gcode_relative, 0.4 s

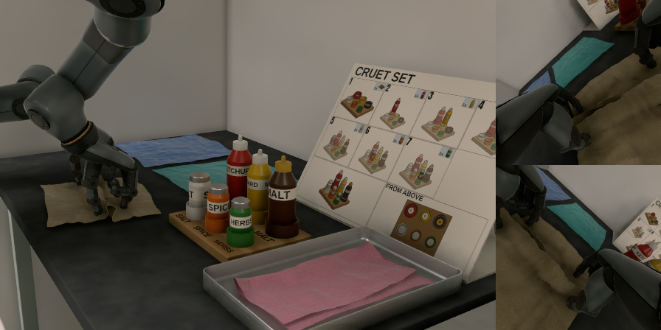R 410 -44 21, -4 -1 -100, 100 6 -4, 22, tips 17 20 124, 26 73 125, 6 44 75, -13 41 66. L 437 141 21, -3 1 -100, -100 7 3, 28, tips 17 -16 124, 26 -77 125, 6 -44 75, -13 -40 67. Base. Camera 93 -1015 390, 51 81 -28, 85 -53 1

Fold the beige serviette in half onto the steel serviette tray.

T1 G91 G1 X1.0 Y0.0 Z-3.9
T2 G91 G1 X1.8 Y0.3 Z-4.2 A0.0 B0.0 C0.0 S28.9
